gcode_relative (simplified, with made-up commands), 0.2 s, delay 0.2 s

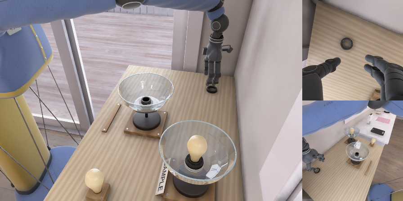R 951 101 107, -2 0 -100, 12 -99 0, 68, tips 0 -46 176, 15 45 178, -15 45 178. Base. Camera 743 -850 713, -6 78 -63, 100 7 -1

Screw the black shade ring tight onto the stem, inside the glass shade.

G91 G1 X10.6 Y8.9 Z-19.8 A-0.2 B-0.2 C-2.1 S68.8
